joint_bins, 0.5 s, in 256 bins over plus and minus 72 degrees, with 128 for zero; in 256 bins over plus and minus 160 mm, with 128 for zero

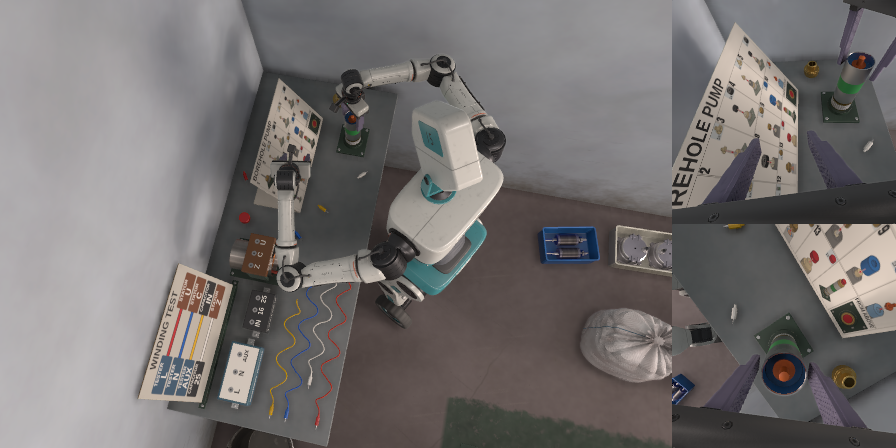R joints 85 27 -78 85 -96 98 -21, 513 -127 184, 0 0 -100, 98 -21 0, 72. L joints 59 46 -47 107 -105 75 -1, 549 130 233, 40 -49 -78, -77 -63 0, 70. Torso joints 397. Base. Camera -99 541 1912, 22 -18 -96, -75 -66 -4

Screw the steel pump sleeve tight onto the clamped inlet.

130 128 126 127 130 127 27 144 128 128 128 128 128 128 128 139 128 128 128 128
